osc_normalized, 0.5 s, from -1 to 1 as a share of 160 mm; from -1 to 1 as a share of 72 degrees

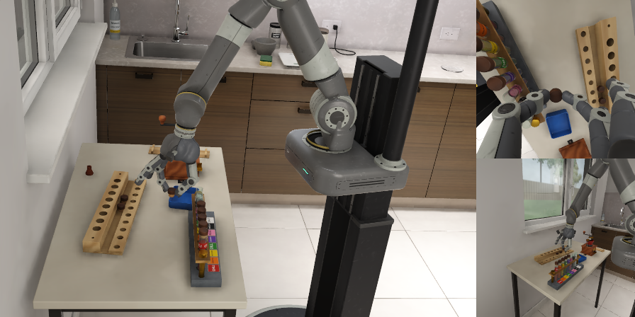R 500 -98 167, 15 0 -99, 77 -62 12, 19, tips 0 -22 176, 30 98 175, 0 21 178, -30 95 176. Base. Camera 887 1380 1059, -33 -83 -45, -94 33 9

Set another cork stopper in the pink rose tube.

[-0.412, 0.251, 0.075, -0.001, -0.001, 0.326, 0.94, 0.000, 0.000, 0.000, 0.000, 0.000, 0.000, 0.000, 0.000, 0.000, 0.000, 0.000, 0.000, 0.000, 0.000, 0.000]
